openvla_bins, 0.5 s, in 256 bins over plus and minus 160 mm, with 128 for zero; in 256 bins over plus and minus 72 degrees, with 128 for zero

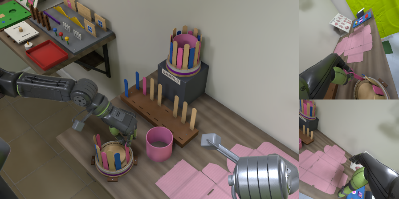R 220 183 669, 0 68 73, 71 -52 48, 96, tips 15 -12 123, 21 106 124, 4 106 125, -13 107 122, -28 104 102. L -72 139 1068, 11 70 71, -96 -12 27, 0, tips 15 -39 124, 17 -51 125, 6 -45 62, -10 -43 56, -22 -41 51. Base. Camera 1015, 0 -68 -73

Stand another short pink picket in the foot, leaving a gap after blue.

128 128 128 128 128 128 255 128 128 128 128 128 128 128 128 128 128 128 128 128 128 128 129 135 134 129 126 130 0 128 128 128 128 128 128 128 128 128 128 128 128 128 128 128 128 128 128
